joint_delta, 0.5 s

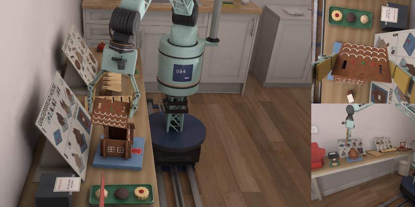R joints 23 52 59 -6 57 -16, 992 -448 242, 15 -15 -98, -9 -99 14, 135. Torso joints 95. Base. Camera 2137 -440 944, -86 12 -50, 10 99 6

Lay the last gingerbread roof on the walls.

R510564467569521491491 B500500500
